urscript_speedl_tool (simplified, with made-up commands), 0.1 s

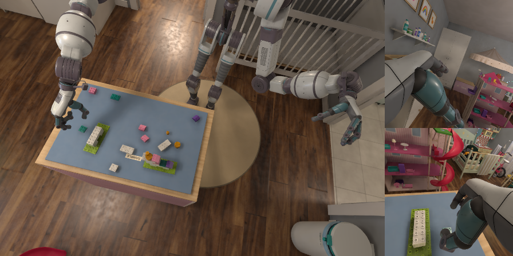R -447 904 392, 21 95 -22, -71 -1 -71, 36, tips 23 19 143, 23 96 141, 9 54 93. L 647 699 323, -73 43 -53, -36 41 84, 119, tips 21 13 152, 30 -130 154, 6 -130 154. Base. Camera 1022, 10 91 39, 99 -11 0

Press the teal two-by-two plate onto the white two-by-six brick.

right: speedl(in_tool([-0.060, 0.008, 0.068, 0.15, -0.21, -0.59]), a=5)
right: rq_move(182)
right: set_thumb([0.000, 0.000, 0.000])
right: set_index([0.004, -0.008, -0.022])
right: set_middle([0.000, 0.000, 0.000])
left: speedl(in_tool([0.000, 0.000, 0.000, 0.00, 0.00, 0.00]), a=5)
left: rq_move(0)
left: set_thumb([0.000, 0.000, 0.000])
left: set_index([0.000, 0.000, 0.000])
left: set_middle([0.000, 0.000, 0.000])
set_base([0.000, 0.000, 0.00])
